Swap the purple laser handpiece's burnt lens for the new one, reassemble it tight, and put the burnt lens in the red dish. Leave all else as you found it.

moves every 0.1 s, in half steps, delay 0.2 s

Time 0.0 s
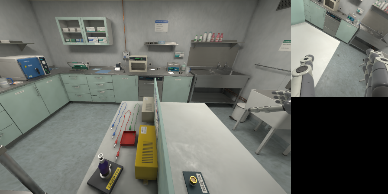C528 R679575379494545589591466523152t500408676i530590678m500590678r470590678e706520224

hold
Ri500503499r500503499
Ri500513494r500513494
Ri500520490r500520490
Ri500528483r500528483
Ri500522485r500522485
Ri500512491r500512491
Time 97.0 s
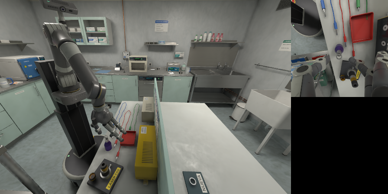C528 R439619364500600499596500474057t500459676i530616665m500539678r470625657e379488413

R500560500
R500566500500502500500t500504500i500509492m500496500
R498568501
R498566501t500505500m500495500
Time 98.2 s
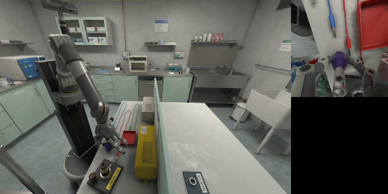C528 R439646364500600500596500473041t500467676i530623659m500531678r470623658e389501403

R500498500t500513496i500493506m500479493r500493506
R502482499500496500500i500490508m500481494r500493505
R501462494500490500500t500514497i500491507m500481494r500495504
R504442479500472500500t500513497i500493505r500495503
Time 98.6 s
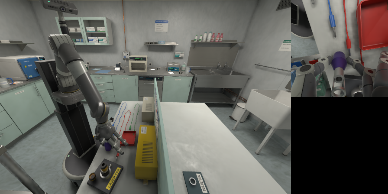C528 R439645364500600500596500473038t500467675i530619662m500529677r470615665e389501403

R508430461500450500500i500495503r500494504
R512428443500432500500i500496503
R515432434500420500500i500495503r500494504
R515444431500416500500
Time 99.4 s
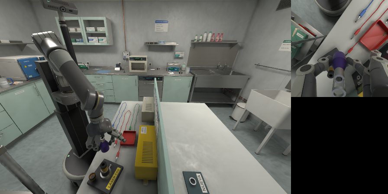C528 R443621344500600500584500554038t500468675i530601674m500529677r470604673e377499396

R518486424500432500500e501556454
R514500439499450498500
R509514466497472500500
R505516486497488500500
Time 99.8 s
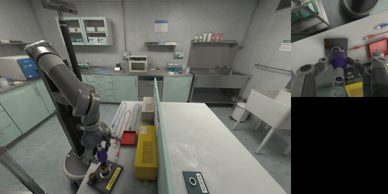C528 R447615326500600501536499593038t500468675i530606672m500529677r470603673e376510385

R504508495
R500502497500498500500
hold
hold
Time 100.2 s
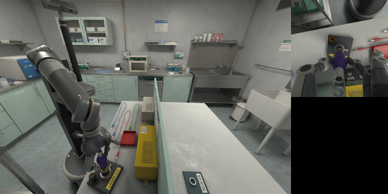C528 R448618322500600500527500596038t500468675i530606672m500529677r470603673e377515382

R501500502
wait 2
R500502500
R498516501
R498532501497500500500
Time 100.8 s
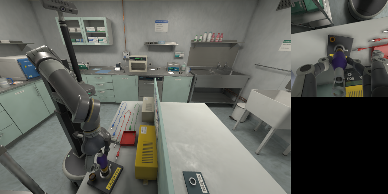C528 R448618322500600501527500596038t500468675i530606672m500529677r470603673e377515382

R500542500
R500542500
R498534501
R500522500500504500500
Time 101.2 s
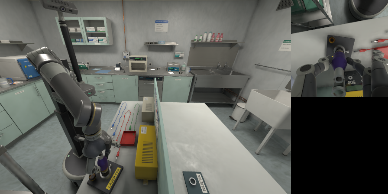C528 R448624322500600499526501596038t500468675i530606672m500529677r470603673e378517381

R500508500500526500500
R500502500500552500500
R502500499499576498500
R502500499499594498500
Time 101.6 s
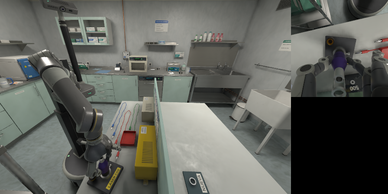C528 R448629323500600500535500594038t500468675i530606672m500529677r470603673e379520381

R502500499502602499500
R502500499502602499500
R502500499500602500500
R502500499500602500500
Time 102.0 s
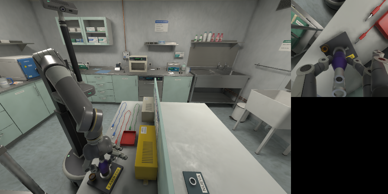C528 R448629323500600500586500552038t500468675i530606672m500529677r470603673e382518383

R502500499500602500500e513498510
R502500499500602500500
R499500498499604498500
R500500500499606498500
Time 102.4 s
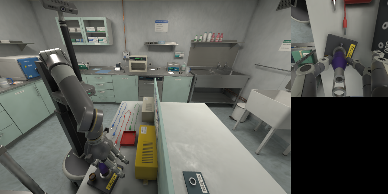C528 R449629323500600500597500476038t500468675i530606672m500529677r470603673e386517386

R499500498502608499500
R499502498502608499500
R500502500500608500500
R500500500500608500500
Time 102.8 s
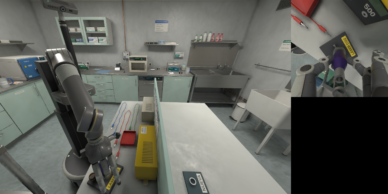C528 R449630322500600500550500413038t500468675i530606672m500529677r470603673e390517390

R499500498500608500500
R497502500500606500500
R498502501500606500500
R498502501500608500500
